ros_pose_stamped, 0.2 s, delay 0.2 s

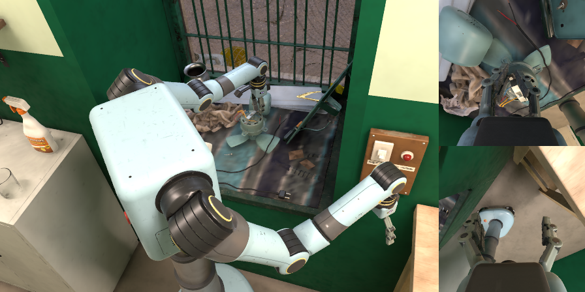R 516 -241 248, 0 0 -100, 0 -100 0, 104. L 535 491 134, 1 1 -100, -7 -100 -1, 16. Camera -50 -677 1342, 21 65 -73, 90 -43 -12
right_pose: {position: {x: 0.5164, y: -0.2408, z: 0.2482}, orientation: {x: 1.000, y: 0.000, z: 0.000, w: 0.000}}
right_gripper: {position: 0.1040}
left_pose: {position: {x: 0.5354, y: 0.4913, z: 0.1340}, orientation: {x: -0.999, y: 0.037, z: -0.004, w: 0.003}}
left_gripper: {position: 0.0157}

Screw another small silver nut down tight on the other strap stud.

right_pose: {position: {x: 0.5164, y: -0.2409, z: 0.2482}, orientation: {x: 1.000, y: 0.000, z: 0.000, w: 0.000}}
left_pose: {position: {x: 0.5358, y: 0.4939, z: 0.1342}, orientation: {x: -0.994, y: -0.109, z: -0.004, w: 0.000}}
left_gripper: {position: 0.0087}
